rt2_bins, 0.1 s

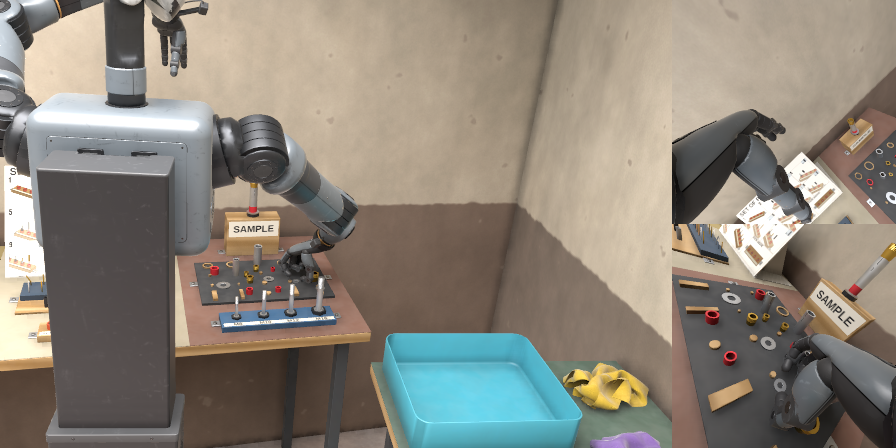R 596 -353 6, -9 8 -99, 71 70 -1, 17, tips 17 23 108, 26 69 109, 6 44 75, -13 40 67. L 609 -21 575, 0 0 -100, -100 0 0, 96, tips 17 13 122, 29 -106 123, 6 -107 125, -18 -107 121. Camera -1084 -203 875, 92 -13 -38, -11 -99 9

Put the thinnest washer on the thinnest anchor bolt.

0 128 128 126 128 128 128 210 128 128 128 128 128 128 128 128 128 128 128 128 128 128 128 128 128 128 0 128 128 128 128 128 128 128 128 128 128 128 128
